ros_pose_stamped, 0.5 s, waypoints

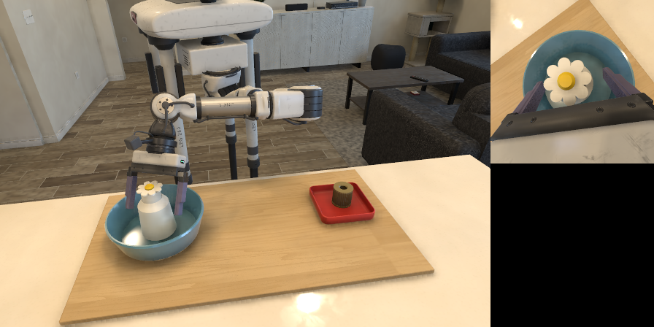R 657 -321 1005, 46 -35 -81, -61 -80 0, 110. Camera 1258 -332 1450, -79 31 -52, 39 92 -4
pose: {position: {x: 0.6566, y: -0.3205, z: 1.0053}, orientation: {x: 0.902, y: -0.306, z: 0.289, w: 0.096}}
gripper: {position: 0.1100}

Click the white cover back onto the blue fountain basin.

pose: {position: {x: 0.6034, y: -0.2792, z: 1.0955}, orientation: {x: 0.902, y: -0.305, z: 0.290, w: 0.096}}
